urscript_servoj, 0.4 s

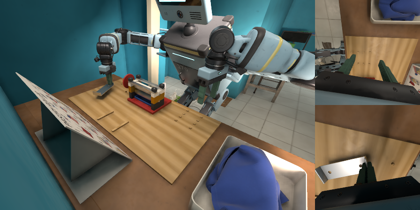R joints 135 50 -99 101 -85 87 106, 541 -273 55, 1 -1 -100, -82 -57 0, 3. L joints 154 72 -94 125 -69 103 -35, 395 332 181, 0 0 -100, 100 -1 0, 68. Torso joints 264. Base. Camera 856 594 470, -53 -64 -55, -78 62 2
servoj([2.3508, 0.8772, -1.7334, 1.7673, -1.4916, 1.5121, 1.8414]) # right
rq_move(248) # right
servoj([2.6866, 1.2591, -1.6408, 2.1864, -1.2089, 1.8051, -0.6179]) # left
rq_move(98) # left
set_torso([0.264])
set_base([0.000, 0.000, 0.0000])

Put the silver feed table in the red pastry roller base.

servoj([2.5087, 0.8483, -1.6621, 1.7334, -1.3552, 1.6805, 1.8047]) # right
rq_move(254) # right
servoj([2.6886, 1.2594, -1.6395, 2.1860, -1.2073, 1.8068, -0.6180]) # left
set_torso([0.263])
set_base([0.000, 0.000, 0.0001])
